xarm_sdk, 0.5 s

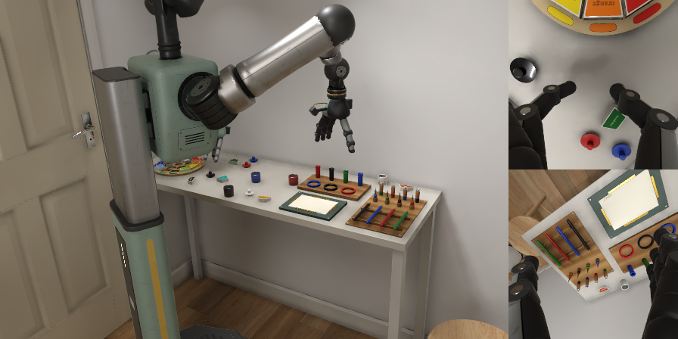R 522 -155 274, 0 0 -100, 0 100 0, 126, tips 0 -75 145, 23 74 147, 0 74 147, -23 74 147. L 383 525 63, -15 7 -99, 62 79 -4, 39, tips 0 29 145, 23 -102 129, 0 -28 146, -23 -100 132. Base. Camera -399 -1347 797, 43 82 -38, 88 -48 -6
right.set_servo_cartesian([522.5, -155.1, 274.1, 179.9, 0.2, -180.0])
right.set_gripper_position(850)
right.move_thumb(0.0, -75.3, 145.1)
right.move_index(23.0, 73.7, 146.7)
right.move_middle(0.0, 73.7, 146.7)
right.move_ring(-23.0, 73.7, 146.7)
left.set_servo_cartesian([382.6, 524.7, 62.8, -177.8, -9.2, 141.5])
left.set_gripper_position(261)
left.move_thumb(0.0, 28.7, 145.1)
left.move_index(23.0, -102.3, 129.3)
left.move_middle(0.0, -27.6, 146.2)
left.move_ring(-23.0, -99.8, 131.7)
base.move(0.0, 0.0, 0.0)

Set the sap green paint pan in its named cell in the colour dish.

right.set_servo_cartesian([522.8, -155.0, 274.0, 179.9, 0.1, -180.0])
right.move_index(23.0, 73.6, 146.8)
right.move_middle(0.0, 73.6, 146.8)
right.move_ring(-23.0, 73.6, 146.8)
left.set_servo_cartesian([464.0, 511.7, 44.5, -178.5, 0.3, 119.7])
left.set_gripper_position(262)
left.move_thumb(0.0, 28.7, 145.2)
left.move_index(23.0, -102.5, 129.4)
left.move_middle(0.0, -27.7, 146.1)
left.move_ring(-23.0, -102.4, 129.1)
